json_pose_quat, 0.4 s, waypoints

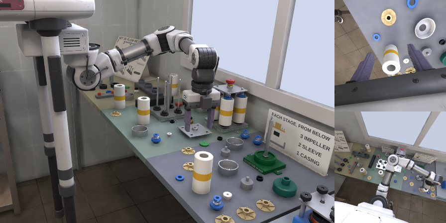R 510 -377 186, 0 0 -100, 99 -16 0, 69. Base. Camera -38 -1109 588, 47 80 -36, 87 -49 4
{"arm": {"position": [0.510, -0.377, 0.186], "rotation": [0.001, -0.763, -0.647, 0.001], "gripper": 0.069}, "base": [0.000, 0.000, 0.000]}

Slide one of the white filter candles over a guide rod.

{"arm": {"position": [0.477, -0.459, 0.155], "rotation": [-0.002, -0.766, -0.643, 0.004]}}
